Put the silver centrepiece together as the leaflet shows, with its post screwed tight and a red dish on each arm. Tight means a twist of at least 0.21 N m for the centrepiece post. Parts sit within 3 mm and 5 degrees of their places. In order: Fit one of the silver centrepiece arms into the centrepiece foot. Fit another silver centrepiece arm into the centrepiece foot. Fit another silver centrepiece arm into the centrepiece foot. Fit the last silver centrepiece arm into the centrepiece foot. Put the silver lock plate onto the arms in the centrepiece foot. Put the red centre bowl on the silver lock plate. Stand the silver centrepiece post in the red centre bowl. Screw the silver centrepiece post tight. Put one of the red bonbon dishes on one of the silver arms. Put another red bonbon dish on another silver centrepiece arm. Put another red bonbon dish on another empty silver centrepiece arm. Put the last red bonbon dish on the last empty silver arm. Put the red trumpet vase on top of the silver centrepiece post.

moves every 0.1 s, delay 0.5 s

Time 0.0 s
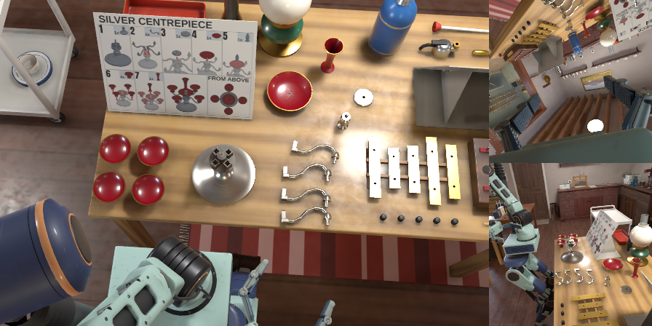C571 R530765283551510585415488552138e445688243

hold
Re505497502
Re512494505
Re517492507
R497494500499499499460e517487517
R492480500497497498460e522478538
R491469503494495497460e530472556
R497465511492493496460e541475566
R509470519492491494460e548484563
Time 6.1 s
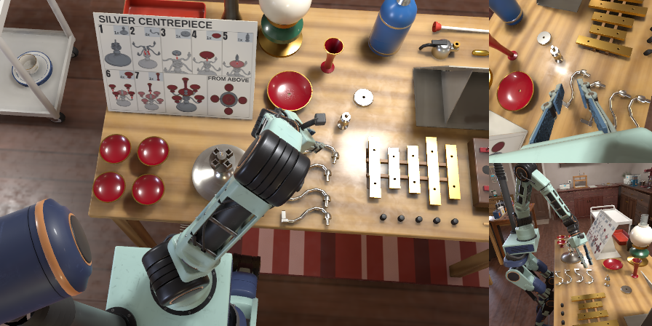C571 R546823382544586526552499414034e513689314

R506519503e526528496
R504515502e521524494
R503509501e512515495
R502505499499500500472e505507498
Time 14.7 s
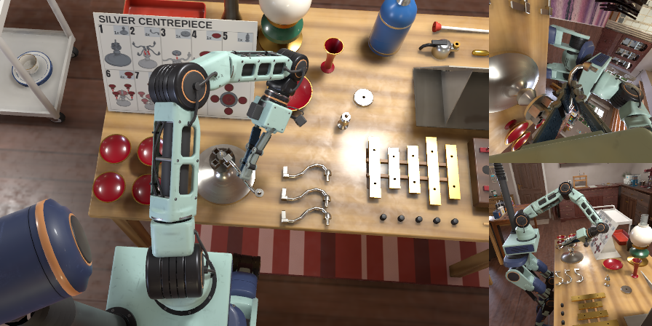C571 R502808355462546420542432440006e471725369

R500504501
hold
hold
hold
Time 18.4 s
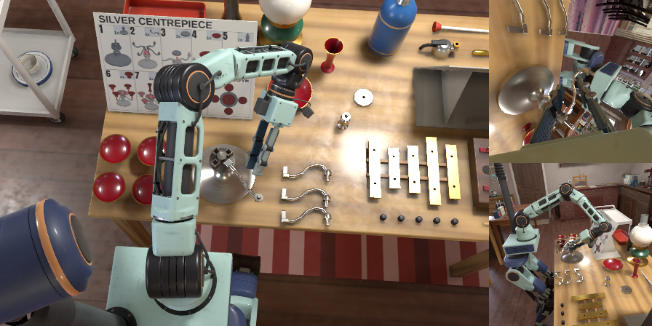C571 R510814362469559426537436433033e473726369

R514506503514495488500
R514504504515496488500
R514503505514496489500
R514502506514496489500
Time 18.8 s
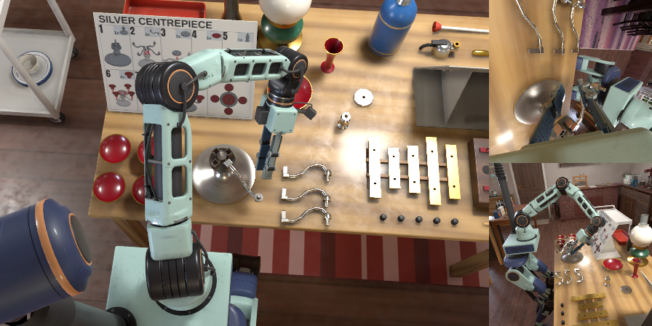C571 R516819362484578440531446422033e466718365

R514501506514496488500
R514499505514496488500
R514498505514495489500
R515498506514495489500
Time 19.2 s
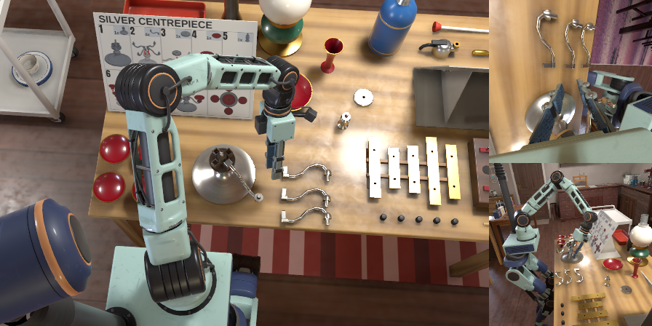C571 R522821363501591458528459413033e460708358

R515498506514496489500
R516500506514496488500
R516503505513496489500
R514505505512496490500
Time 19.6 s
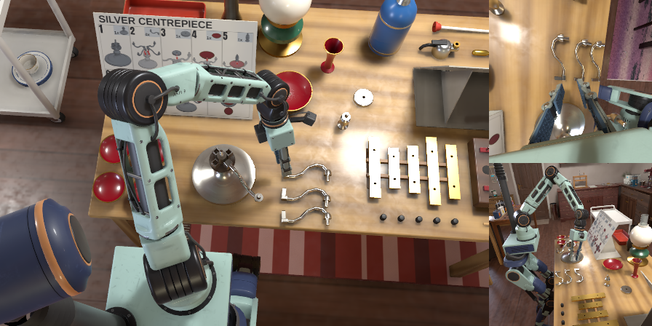C571 R528821366519596478527473408033e455700351

R513506505511497491500
R512506504509497493500
R511506503507497495500
R507503502505499497500
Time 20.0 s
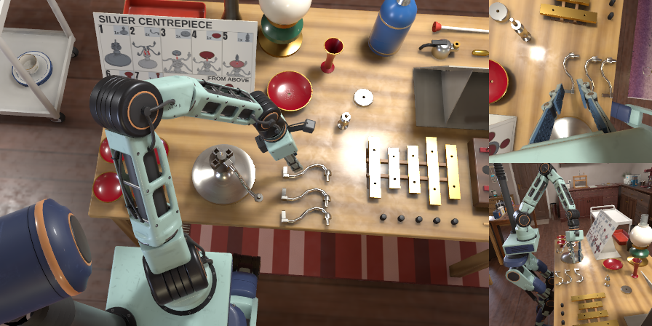C571 R535821368536593499530488405033e454693343

hold
hold
hold
R506514500
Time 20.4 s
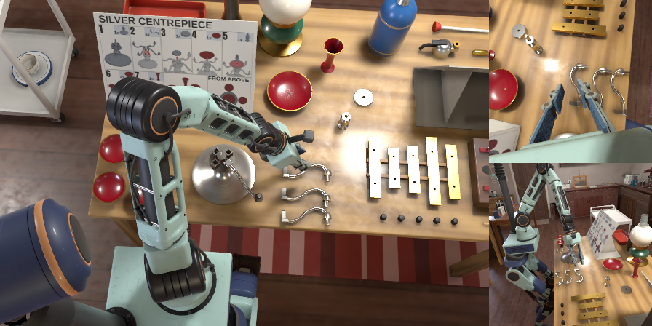C571 R541823370547587515533498406033e462689339

R512527500499500500500
R514532501
R510529502
R508525502
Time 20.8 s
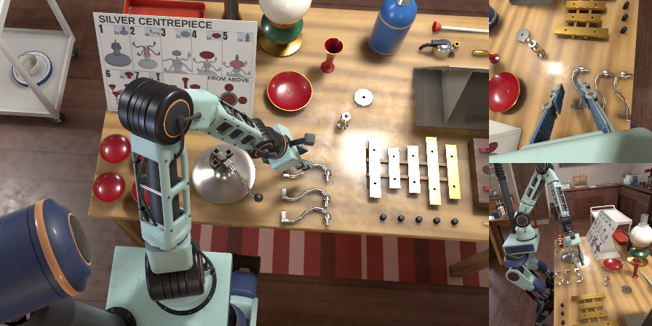C571 R542824370548586518534500406033e467688338

R506519502
R503511502
hold
R501503499500501501473
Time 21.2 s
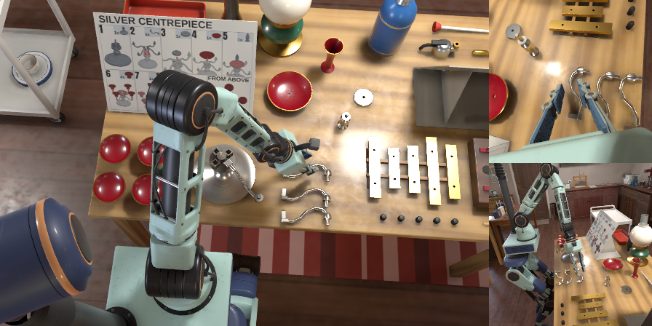C571 R546834371548586516534499406033e477693344

hold
R501503500499500500500
hold
hold
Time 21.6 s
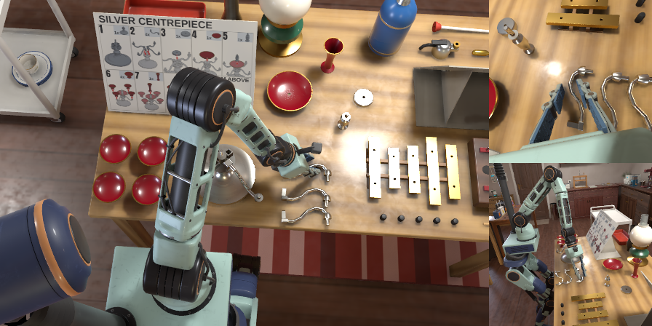C571 R548840371548586517534500406033e484699349

hold
hold
R500502498500500500497
hold
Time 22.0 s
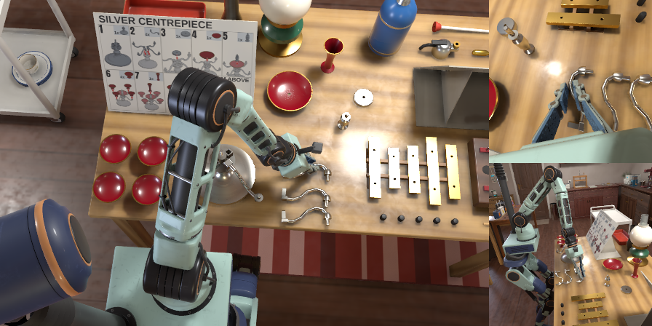C571 R548841372548586517534500406008e485699349

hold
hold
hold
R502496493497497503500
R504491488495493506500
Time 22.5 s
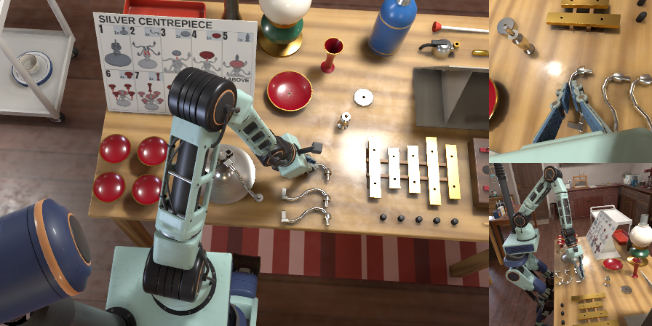C571 R548841372548586517534500406008e485699349

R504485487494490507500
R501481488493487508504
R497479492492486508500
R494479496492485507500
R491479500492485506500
